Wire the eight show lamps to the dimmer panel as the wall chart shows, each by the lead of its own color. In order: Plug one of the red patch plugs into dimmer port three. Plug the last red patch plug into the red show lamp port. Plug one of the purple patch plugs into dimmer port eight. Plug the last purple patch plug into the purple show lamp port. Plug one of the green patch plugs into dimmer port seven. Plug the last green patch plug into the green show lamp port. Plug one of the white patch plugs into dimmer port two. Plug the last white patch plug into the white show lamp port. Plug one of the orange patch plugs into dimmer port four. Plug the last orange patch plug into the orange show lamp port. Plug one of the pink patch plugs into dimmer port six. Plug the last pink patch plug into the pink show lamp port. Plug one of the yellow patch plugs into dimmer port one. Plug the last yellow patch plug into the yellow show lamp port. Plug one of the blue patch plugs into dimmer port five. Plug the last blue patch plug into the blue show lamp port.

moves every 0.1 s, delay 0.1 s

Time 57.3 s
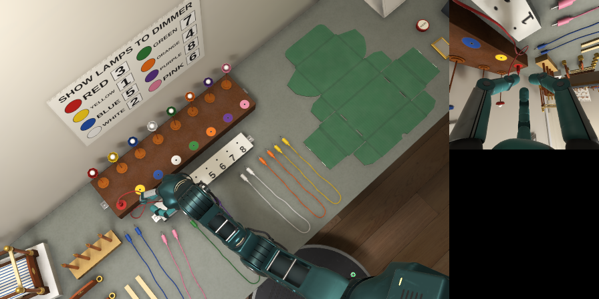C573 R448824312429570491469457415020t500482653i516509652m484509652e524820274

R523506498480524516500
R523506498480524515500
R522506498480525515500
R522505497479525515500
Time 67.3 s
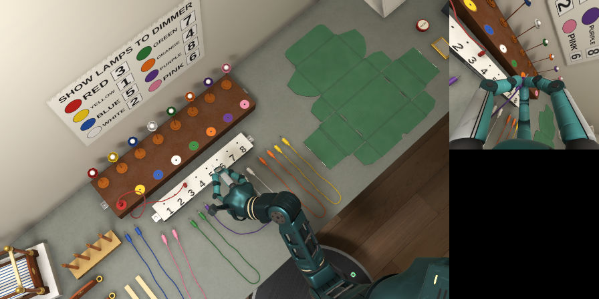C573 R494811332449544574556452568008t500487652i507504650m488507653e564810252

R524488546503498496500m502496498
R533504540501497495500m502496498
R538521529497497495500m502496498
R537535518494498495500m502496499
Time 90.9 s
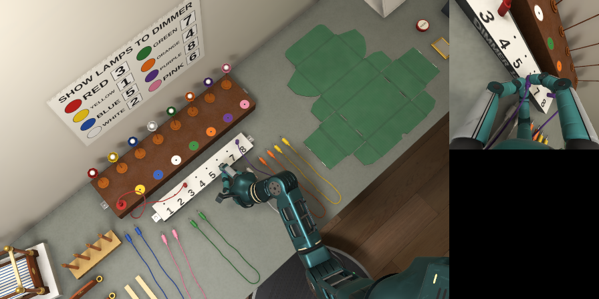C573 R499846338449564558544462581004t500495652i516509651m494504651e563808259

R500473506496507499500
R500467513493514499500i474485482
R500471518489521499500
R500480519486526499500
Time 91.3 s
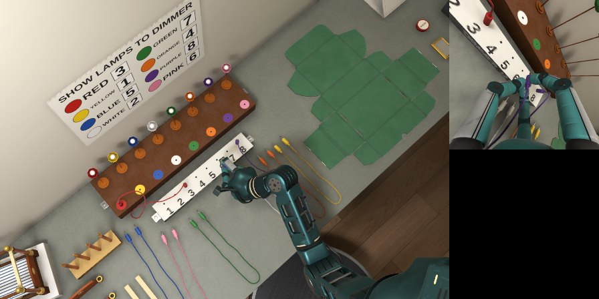C573 R499835341456567559552465578004t500495652i517510651m494504651e561807263

R500486519485529500500
R500489519485531501500
R500491519485531502500
R500492519485531503500
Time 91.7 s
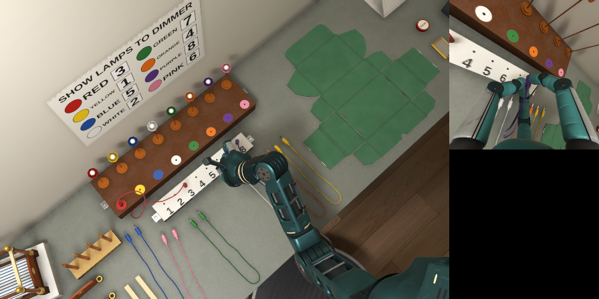C573 R500829349479579557579479558004t500495652i517510651m494504651e555804272

R500494520485531504500
R501495520485531505500
R501496520486530506500i473485482
R501496520486530506500t500526482i470483478m530483473
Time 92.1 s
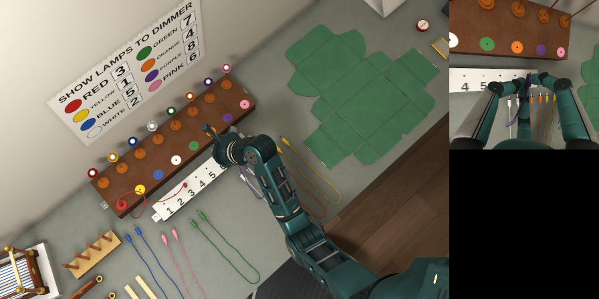C573 R500827357498590543598493521004t500495652i517510651m494504651e549798282

R501497520486530507500t500524484i472484480m528484476
R501498521487531509500
R501500521488530510500t500527481i469482476m531482471
R501500521488530511500t500529478i466480472m534480467
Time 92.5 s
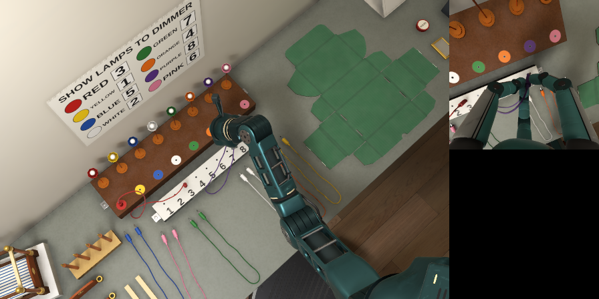C573 R501826364503597524598503478004t500495652i517510651m494504651e546790291

R502502521488530512500t500531476i464479470m535480464
R502503522489530513500
R501506523489529514500
R500508524490528514500m535480465
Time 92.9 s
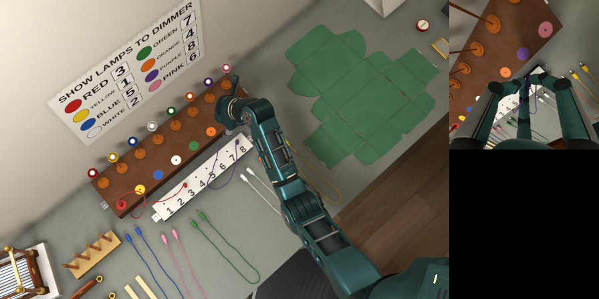C573 R501827373493600507578510438004t500495652i516509651m494503651e546784299

R499512521492522512500
R498514517495515509500
R498512511498508505500
R498507506
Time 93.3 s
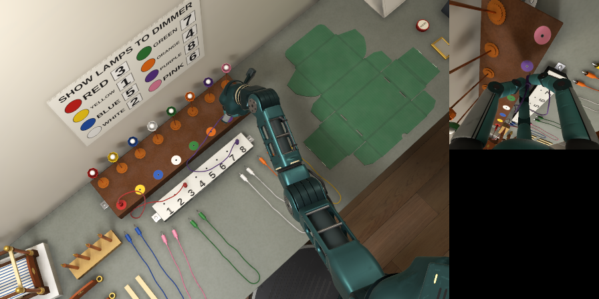C573 R500831381477597499553512416004t500495652i516509651m494503651e547777305

Rt500529478i467481473m533481468
R499501500t500523484i473484481m528484477
Rt500522485i474485482m526485478
hold
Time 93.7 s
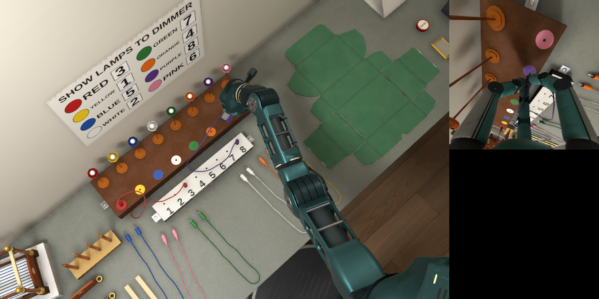C573 R500833383475597500550512414004t500495652i516509651m494504651e546776307

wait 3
R500499500
Re500506500
R500499500e500512500
Re500516500
Re500514500
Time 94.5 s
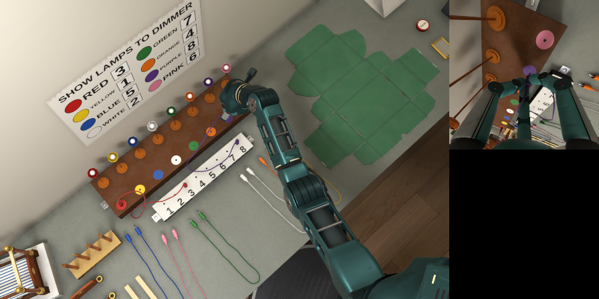C573 R500833383475597500550513415004t500495652i516509651m494504651e546778306

R500500500e500512501
R500501500e500508501
R500500500
hold
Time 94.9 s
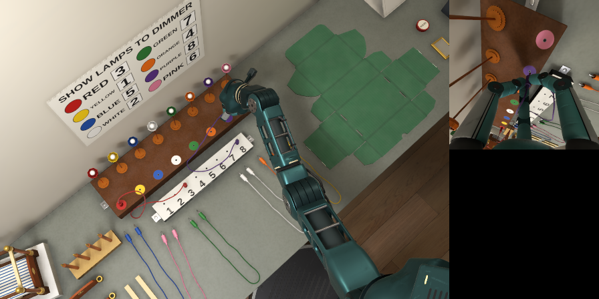C573 R500833383475597500550512415004t500495652i516509651m494504651e546783306

hold
hold
R498501500498493498500
R496501500497488497500
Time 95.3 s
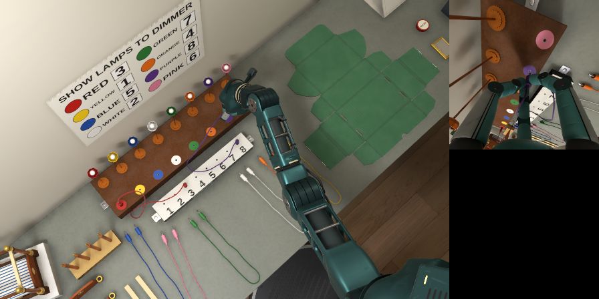C573 R500833383475597500550512415004t500495652i516509651m494504651e546783306

R496500501498490498500t500524484i472484480m528484476
Ri473484481m527484477
Rt500523485i474485482m527485478
hold
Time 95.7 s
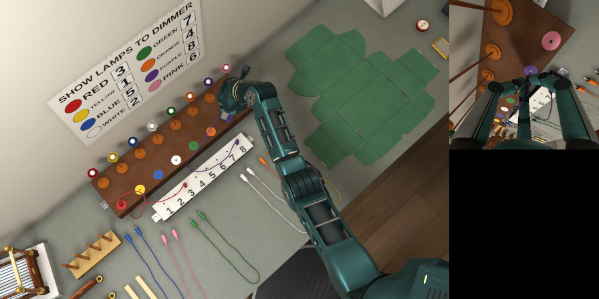C573 R499834383479598494561508421004t500495652i516509651m494504651e545777311

hold
hold
hold
R501504501499500502500
R502507501498500504500
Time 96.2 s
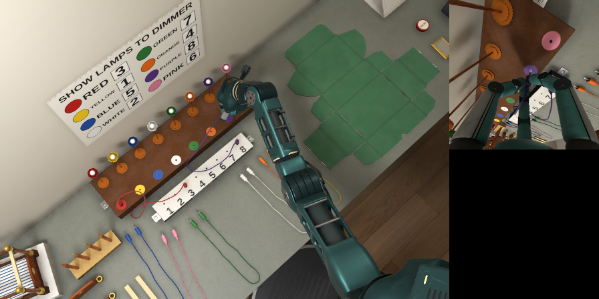C573 R499833383479598494561509421004t500495652i516509651m494504651e545777311

R502507500
R500505499
R499503498
R498502498
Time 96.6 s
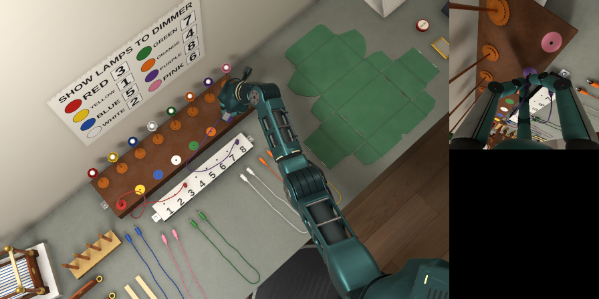C573 R499836383475597492560509421004t500495652i516509651m494504651e546777311

R499502499
R499503499
R500503499
R500504500
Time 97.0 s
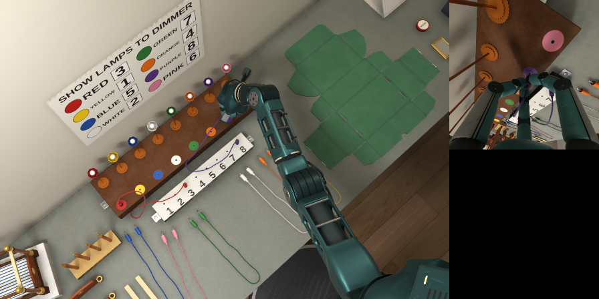C573 R499837383475597493560509421004t500495652i516509651m494504651e546777311

R500504500t500524484i472484480m528484476
R500505500t500527480i469482476m531482471
Rt500529478i466480472m534480467
Rt500531476i464479470m535480464
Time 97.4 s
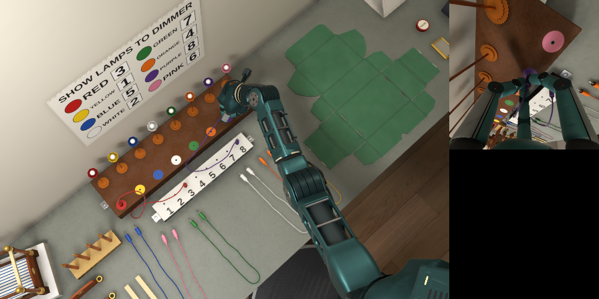C573 R499837383475597493560510421004t500495652i516509651m494504651e546777311

Rm535480465
hold
hold
R500506500
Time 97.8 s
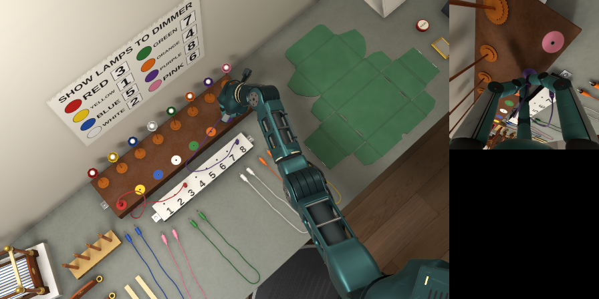C573 R499838383475597493560510421003t500495652i516509651m494503651e546777311

R500509500
R500510500
R500512499
R500514499
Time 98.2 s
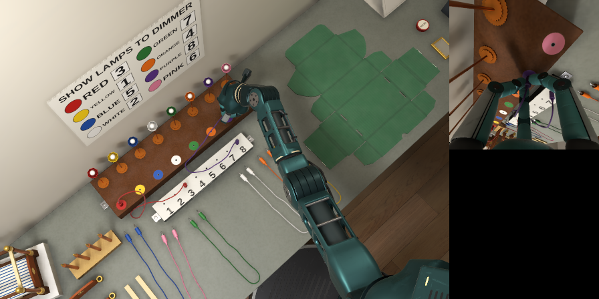C573 R499839383475597493560510421003t500495652i516509651m494503651e546776312

R500516498i465480471
R500516498
R500511498
R500507498
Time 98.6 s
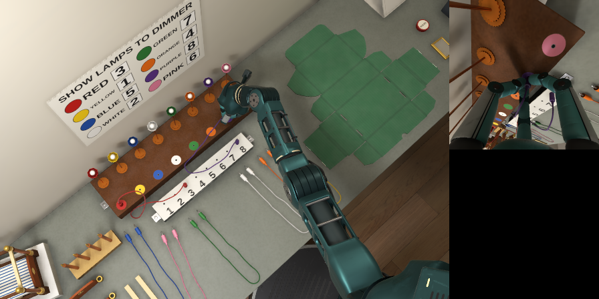C573 R499840383475597493560510421003t500496651i516509650m494504651e546774312

R500503498
R500501499
R500498498499500500500
hold
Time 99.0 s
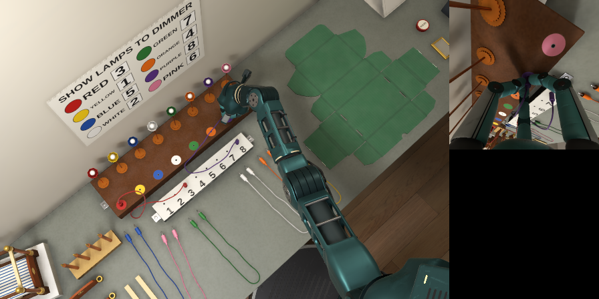C573 R499840383475597493560509421003t500495652i516509651m494503651e546776312

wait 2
Rt500527480i467481475m532482470
Rt500512491i479488488m518490486
Rt500493499i494496499m498501498
Rt500487501i500500501m490506501
Ri499500501
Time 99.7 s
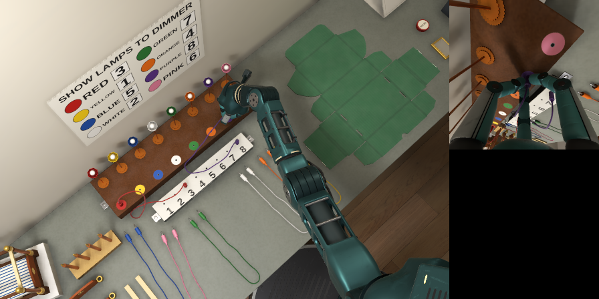C573 R499840383475597492560509421006t500493651i516510652m493504651e546776311

Rm491505502
Rm497502501
R499500500i498499500
R499499500
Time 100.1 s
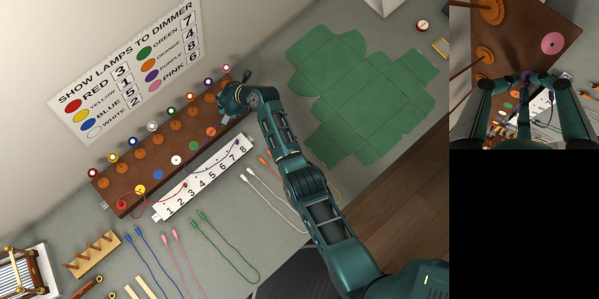C573 R499840383475597492560509421022t500482653i517510653m483510652e546776311

R500496500
R501491500i497498499
R502484501
R502476501i496498498
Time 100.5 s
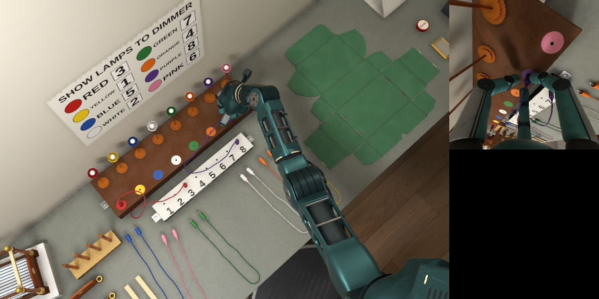C573 R499838383475597492560509421022t500482653i518510654m484509652e546777311

R501469500
R501464500i500500499
R500460500i501501501
R498471488501497499500i502501501
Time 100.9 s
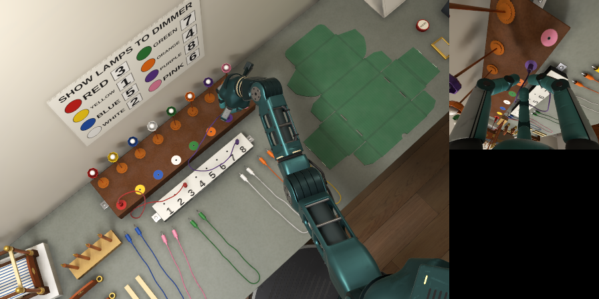C573 R499826383475597493560509421019t500482653i514508652m484509653e546777311

R495493467503493497500
R493510450507486494500
R491513445511477490500
R491510446514471488500
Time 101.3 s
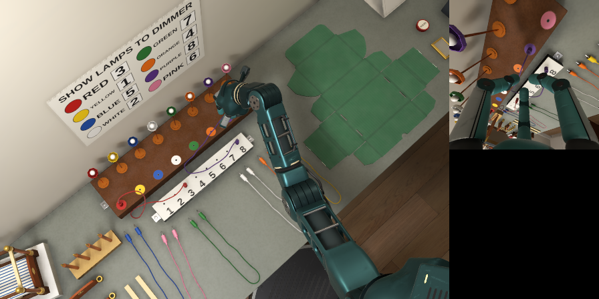C573 R498820372479598496568511427020t500482653i516509653m484509653e546787303

R492509449515469488500
R494509453516469489500
R494509455516469490500
R494509457517469490500
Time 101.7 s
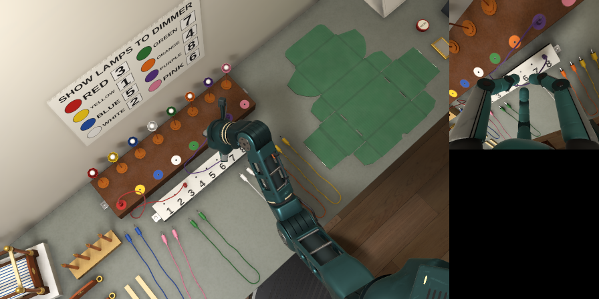C573 R496824352494599513592510463020t500482653i516509653m484509653e544800288

R494509457517469491500
R494509458517469492500
R495510459517469493500
R496510460517469494500
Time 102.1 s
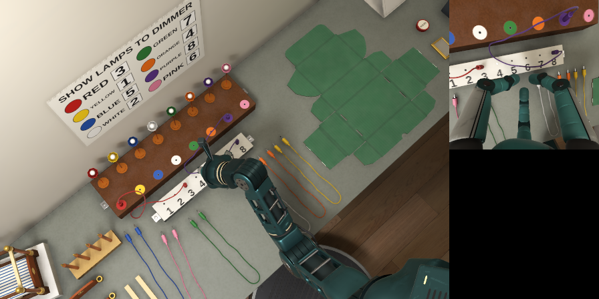C573 R493827335496593535600501508020t500482653i516509653m484509653e548809272

R496510461517470495500
R496511461517470495500
R496513461518469496500
R497515461518469497500
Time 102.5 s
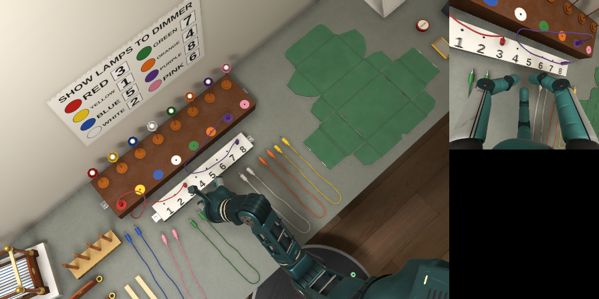C573 R491831319483583554587486548020t500482653i516509653m484509653e556816257

R497517461518469498500
R497520464516472498500
R497523470512478499500
R498521480508486500500
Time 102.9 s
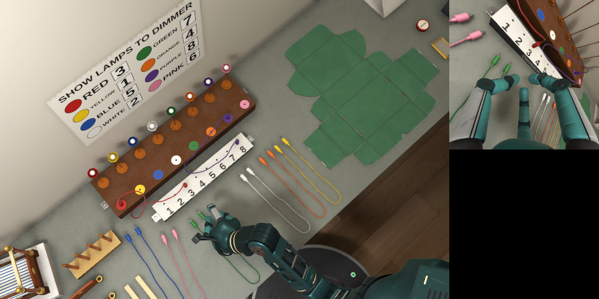C573 R490838303461569561559467574020t500482653i516509653m484509653e570818243

R499516490
R499509496501498500500
R500504499
R500501500
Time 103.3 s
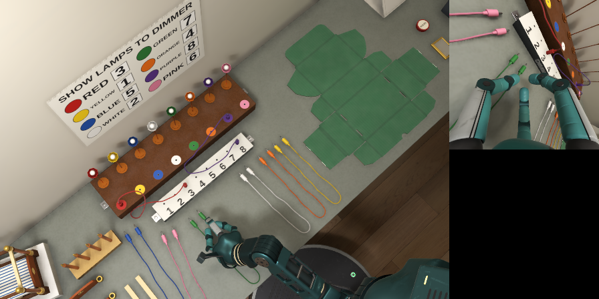C573 R489844297453564561549461578020t500482653i516509653m484509653e576818238

hold
hold
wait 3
R494503508500497500500
R489507516500494500500
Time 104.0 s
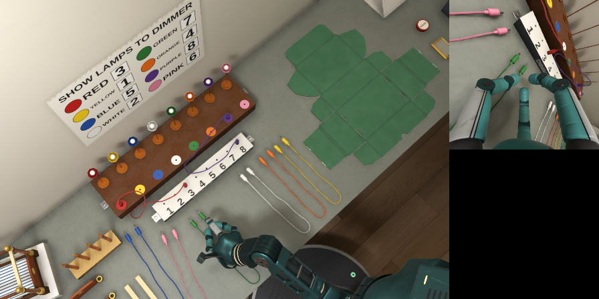C573 R489845297453564561549462578020t500482653i516509653m484509653e576818238

R486509521500493500500
R486510519500494500500
R489510514500496500500
R494511508
